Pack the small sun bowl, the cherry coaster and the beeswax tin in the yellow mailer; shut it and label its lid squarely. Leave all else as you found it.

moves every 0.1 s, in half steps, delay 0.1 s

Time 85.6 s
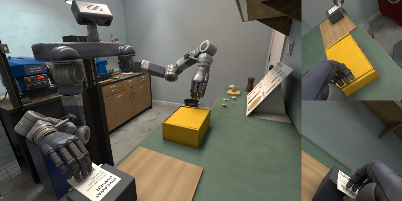C519 R452572331552579467566438458014t515532624i521560626m504561625r488560622l472564609e403594417 L558557445502598520551482584056t515489624i521418625m504418625r487418622l472415609e533538508

Rt500505500i500494500m500495500r500495500l500495500
Rt500505500i500494500m500495500r500495500l500495500
Rt500506499i500499499m500499499r500495500l500495500
Rt500504499i500495499m500498499r500494500l500493500
Rt501509497i500492497m500497498
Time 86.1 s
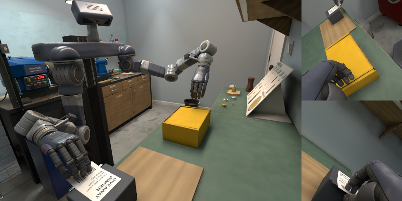C519 R452571331552578467566438458006t515535625i521556626m504557626r487553622l472556609e403594417 L558557445502598519551482584056t515489624i521418625m504418625r487418622l472415609e533538508

Ri500493498r500497499
Rt501510497i499493497m500497499r500496498l500498500
Rt501508498i499494498r501496498
Rt501509498i499493498
Rt501510497
R501496499t501511496i500492497m500497499
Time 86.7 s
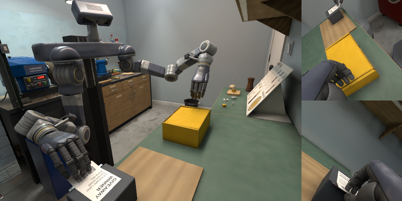C519 R452571331552578466566438458003t515537625i521554626m504555625r487552622l472550609e403594417 L558557445502598519551482584056t515489624i521418625m504418625r487418622l472415609e533538508

R504482496503500503500t501512496i500491497m500496499e487498473
R514464491504500507500i499490496
R524448484509500511500t501511496m500497498r501496498
R533438479510500515500i499491496m500497498l500499500
R538436478510500518500r500499500
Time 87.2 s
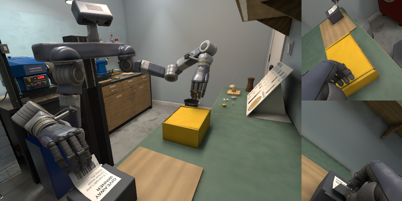C519 R455564329548582470569443456000t515541623i521552625m504553625r488549621l472550609e400592405 L558557445502598520551482584056t515489624i521418625m504418625r487418622l472415609e533538508

R544440495510494515500t501509497m501496499r499501500
R553450523510482507500
R559462548507472498500
R559474562503468494500
R557480568503466491500
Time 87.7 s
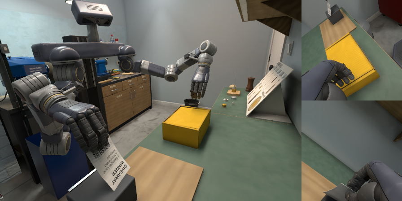C519 R469550332543589483580454461000t515541623i521552625m505553625r487549621l472549609e401581380 L558557444502598520551482584056t515489624i521418625m504418625r487418622l472415609e533538508

R557480568504464490500e514494491
R557482568504464490500
R558484569504464490500
R558486569504464490500
R560488568503466489500i499492497m500496497
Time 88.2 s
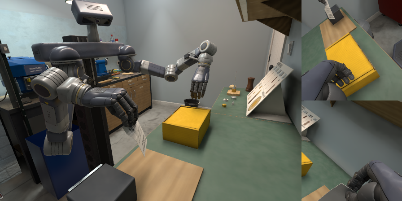C519 R486545351552585502585448488000t515541623i521552625m505553625r487549621l472549609e406580378 L558557445502598520551482584056t515489624i521418625m504418625r487418622l472415609e533538508

R560490568503466489500
R558494569504464490500
R558496567504464490500
R558498567503466491500
R560500568503466491500e535490495
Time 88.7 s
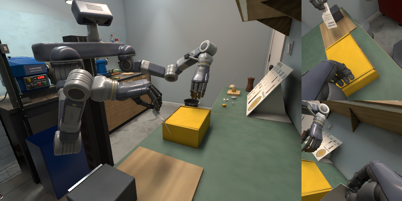C519 R503543371556580524579440515000t515541623i522552625m504553624r487549621l472549609e415578377 L558557445502598520551482584056t515489624i521418625m504418625r487418622l472415609e533538508

R560504568504466490500e537490496
R560506568504466490500
R560508568504466490500
R560510568504464490500
R560510568504464490500
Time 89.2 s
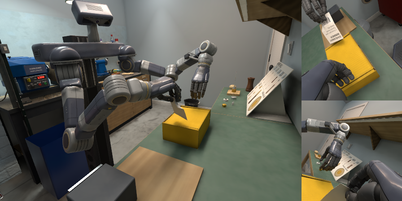C519 R520544390551574544565434537000t515541623i522552625m504553624r487549621l472549609e427575377 L558557445502598520551482584056t515489624i521418625m504418625r487418622l472415609e533538508

R560512568504466490500
R557516565503468491500
R541526547501474493500
R519542518501484496500
R500548497
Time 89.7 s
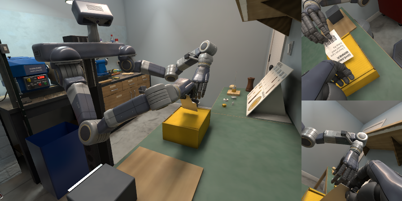C519 R536549408539569561545428553000t515541623i522552625m504553624r487549621l472549609e442570380 L558557445502598519551482584056t515489624i521418625m504418625r487418622l472415609e533538508

R491542489501500499500
R491528489e490506499
Rt501508498i499491497m500495498
R497502500
hold
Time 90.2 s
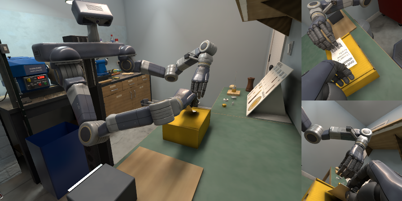C519 R535558406538568563543427553000t515541623i522552626m504553624r487549621l472549609e440572381 L558557445502598519551482584056t515489624i521418625m504418625r487418622l472415609e533538508

hold
R496504499497496494500t502509496 L488504489e501494499
R494512497494492492500 L478510474e503490497
R493518496496492493500 L468516455e498502482
R493518496 L460524443e495510470
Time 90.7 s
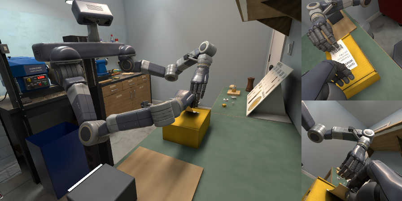C519 R535559406539568562540427555000t515541624i522551626m504552624r487549621l472549609e441572381 L556558443502598520551482584056t515489624i521418625m504418625r487418622l472415609e533537508

R493518496499498499500 L461530446
R493516496 L466532457
R496510499 L481532476
L494528494
R499500501 L497522503
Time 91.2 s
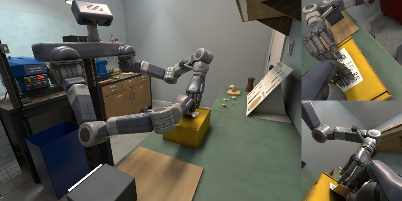C519 R534565405539568562536427558000t515540623i522551626m504552624r487549621l472549609e440573382 L547566429502598520551482584056t515489624i521418625m504418625r487418622l472415609e532542502

L497514503
L499510501
Lm500497501
L500508503
Lm500496502r500499500
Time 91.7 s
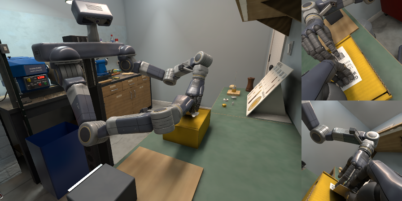C519 R534565405539568562536427558000t515540623i522551626m504552624r487549621l472549609e440573382 L547569429502598519551483584055t515489624i521418625m504421624r488418621l472415609e531544503

Rt501507498i499494498m500497498 Lm500495502
Rt500502499i500498499m500499499 Lm500494502
Rt500499500i500501500m500501500r500501500l500501500 Li500501500
Rt500498500i500503500m500502500r500503500l500503500 Lm499493503r500498500
Rt500497500i500504500m500504500r500504500l500504500 Li500501501
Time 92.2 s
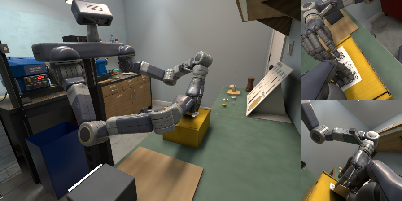C519 R534565405538568562536427558000t515539623i522551626m504552624r487549621l472549609e440573382 L547569429502598518551484584055t515489624i521418625m504421624r488418621l472415609e531544503

Rt500495500i500505500m500505500r500505500l500505500 Lm499492503
Rt500487501i500514501m500511501r500510500l499515500 Lr500501500
Rt500486501i500512500m500510501l500512500 Li500500499m500491502
Rt500487501r500510501 Lm500490502
Rt500491499i499502499r500507501l501505500
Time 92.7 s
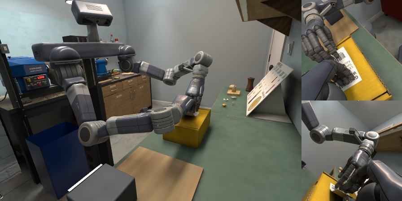C519 R534565405538568562536427558017t515530624i522562626m504561625r487558621l472561609e440573382 L547569429502598518551484584054t515489624i521419626m504421625r488417621l472415609e531544503

R499498499t500495499l500504500 Li500499500
Lm499490503
Rt500499500 Lm499490503
Rt500500501
R496496496t500502501 Lm499489502
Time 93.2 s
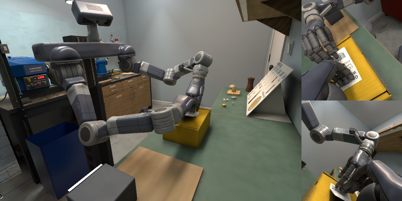C519 R534565405538568562536427558031t515520624i521566625m504566625r487567622l473569609e440573382 L547569429502598518551484584055t515489624i521418625m504420625r488418621l472415609e531544503

hold
R497496494t500506500 Lm499488502
R490488485t500506500
R479482469499500501500
R468486450492500506500 Lm499487502
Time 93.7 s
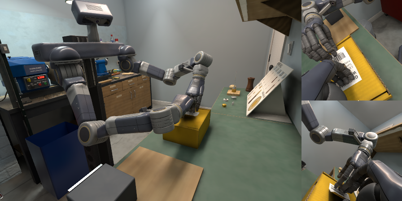C519 R533563403538568562536427558026t515525624i521566625m504566625r487567622l472569609e440572381 L547569429502598518551484584055t515489624i521418625m504419625r488418621l472415609e531544503

R456492433482500510500
R450502425475498515500
R449514426472498518500e479466455
R458532437472498518500 Lm499487502
R469548454475498515500 Lm499486502
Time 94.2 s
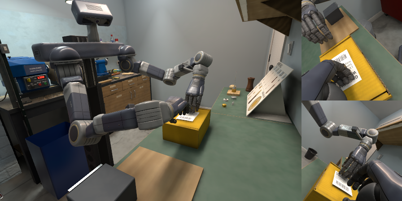C519 R521563385530582549543442570024t515527624i521566625m504566625r487567622l472569609e435566372 L547569430502598518551484584055t515489624i521418625m504419625r488418621l472415609e531544503

R485562481480500512500
R499568501487500507500
R506556511493500504500
R506538511 Lm499485502
R504520507
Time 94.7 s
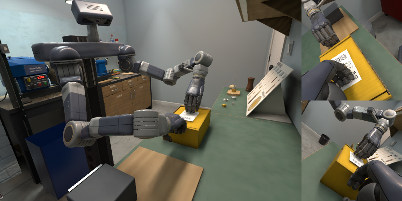C519 R517579380521591535547459578024t515527624i521566625m504566625r487567622l472569609e432567371 L547569430502598518551484584055t515489624i521418625m504419625r488418621l472415609e531544503

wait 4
Lm499485502
R499500499 Lm500484502
hold
hold
hold
L491508489
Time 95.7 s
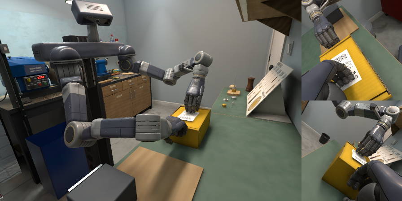C519 R517582380521591535548459578024t515527624i521566625m504566625r487567622l472569609e432568372 L547569430502598518551484584056t515489624i521418625m504419625r488418621l472415609e531544503

L485506478
L481506474m499484502
L480506472m499486502
L478508471
L479508469m499488502
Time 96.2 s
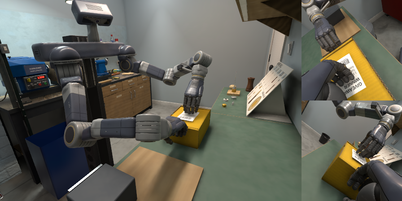C519 R517582380521591535548459578024t515527624i521566625m504566625r487567622l472569609e432568372 L544568424502598518551483584057t515489624i521418625m504416626r488418621l472415609e531543499

Rm500501500 L478508468
L478510468
L478510468
Rm500501501 L478508471m500487501
L481508474
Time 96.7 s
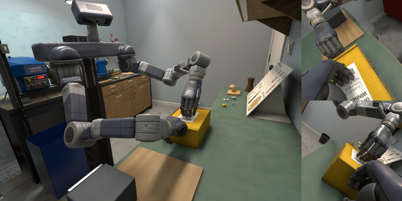C519 R517582380521591535548459578024t515527625i521566625m504566625r487567622l472569609e432568372 L539568416502598518551483584056t515489624i521418625m503417626r488418621l472415609e529542493

L482508475m501487501
Rm500501500 L488510486m500488501
L494508497m500489501
L497496503m500489501e503490500
L503482508
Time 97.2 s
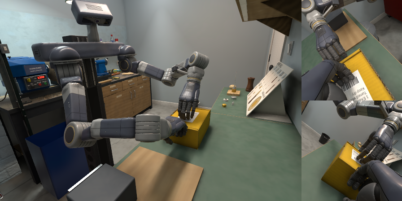C519 R517582380521591535548459578024t515527625i521566625m504566626r487567622l472569609e432568372 L536568411502598518551483584057t515489624i521418625m504417626r488418621l472415609e528542489

L518482534m500495500
L533488561m500508499
L541494575m500511499
L543498574m500509499
L530508556
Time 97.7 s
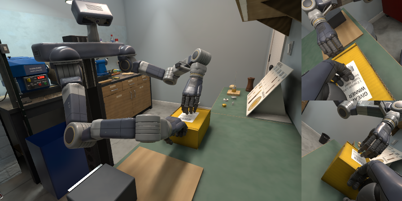C519 R517582380521591535548459578024t515527625i521566625m504567625r487567622l472569609e432568372 L541565420502598519551482584059t515489624i521418625m504411626r488418621l472415609e531541497

L516514532m500502500e502504527
L506518514m500501500
Rm500500499 L500516506
L499512501
hold
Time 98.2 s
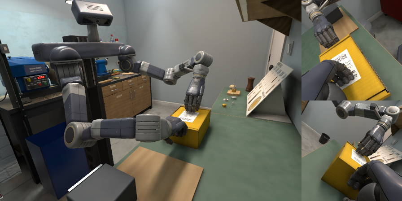C519 R517582380521591535548459578024t515527625i521566625m504566625r487567622l472569609e432568372 L547568430502598519551483584056t515489624i521418625m504419625r488418621l472415609e531543503

Rm500500501
Lm500498501
R500498500t500495500i500505500m500505501r500505500l500505500 L502504504t500504500i500496500m500493501r500495500l500496500
R494486492t500487500i500513500m500513500r500511500l500513500 L502492507t500512500i500487500m500483501r500487500l500490498
R485468481t500480500i500520501m500522500r500518500l499520500 L503474511t501517500i500480500m500475499r500483500l500485495
R475444471t500475500i500524500m500527499r500523500l500520498 L505452521t500519499m500472499r500484500l500486494
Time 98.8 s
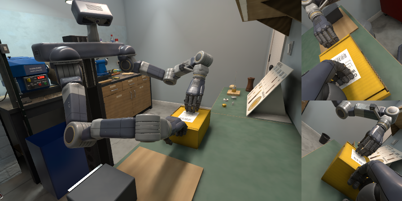C519 R517581379521591535548459578035t515522625i521572625m504571626r487572622l472575610e432568371 L548568430502598519551483584066t515493625i521413625m504413625r488412622l472410608e531543503

R467426465t500478500i500524500m500523501r500522501l501517495 L508436538i500492499m500488499
R464414474t500482499i500516499m500518500r500521500l500514494e494464469 L511438558i500496499m500499501r500494500e515456545
R466408489t500489498i500508499 L514450572m500505501r500496500e514446569
R465406497i500504499l499505497 L517458577e509448572
R469412498e495460473 L516462573e504452565
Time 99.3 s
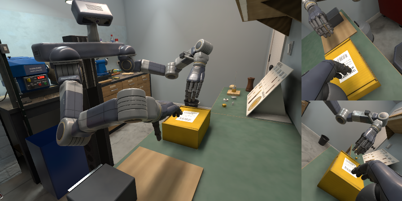C519 R509561372522591535548459578096t515491624i521603625m504605626r487605622l472602603e430560365 L551554442502598519551482584096t515512623i521394624m504392625r487394622l472396603e534533513

R474432498e489460473 L511470555e501458551
R482454499e493472482 L505482535e499468535
R490478499l501499501 L502492518e499482516
hold
Rl500501500
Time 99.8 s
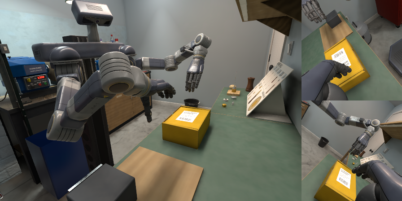C519 R503544371521591535548459578096t515488623i521605625m504606626r487607622l472604602e428553359 L554547456502598519551483584096t515512623i521394624m504394625r487393622l472396603e534523526

hold
L497498500
hold
R497498503
L497498500
R497500503
hold
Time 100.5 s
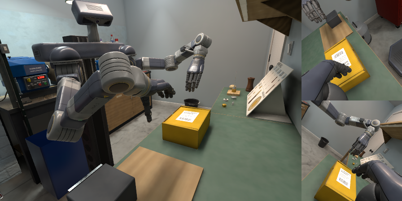C519 R503544371521591535548459578096t515488623i521605625m504606626r487607622l472604603e428553359 L554547455502598520551482584096t515512623i521394624m504394625r487393622l472396603e534523526

hold
hold
hold
hold
hold
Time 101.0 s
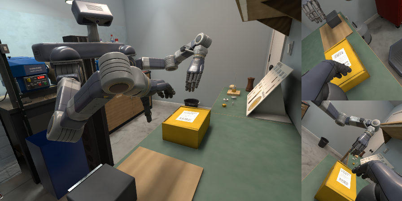C519 R503545371521591535548459578096t515488623i521605625m504606626r487607622l472604603e428553359 L554547455502598520551482584096t515512623i521394624m504394625r487393622l472396603e534523526

hold
hold
hold
hold
hold
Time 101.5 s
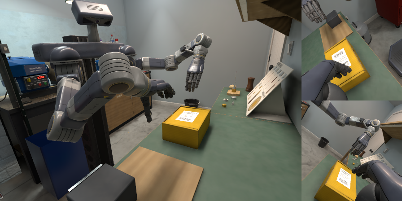C519 R503545371521591535548459578096t515488623i521605625m504606626r487607622l472604603e428553359 L554547455502598520551482584096t515512623i521394624m504394625r487393622l472396603e534523526

done
